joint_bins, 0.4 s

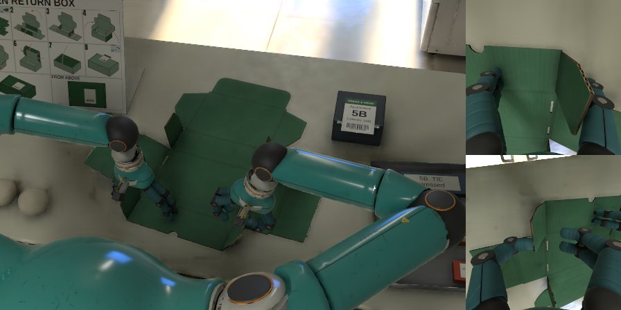R joints 92 72 -70 127 85 -65 -7, 416 -113 62, 4 31 -95, 11 94 31, 36, tips 0 -22 125, 12 31 131, -12 31 131. L joints 104 60 -87 114 84 -73 -19, 447 127 15, 0 -2 -100, 13 99 -2, 126, tips 0 75 146, 12 -74 147, -12 -74 147. Torso joints 380. Base. Camera -245 -333 1061, 63 21 -75, 25 -97 -6

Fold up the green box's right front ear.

129 127 128 128 128 127 129 88 128 121 130 128 128 128 128 128 128 128 128 128 128 128 128 128 255 128 128 128 128 128 128 128 127 127 128 128 128 128
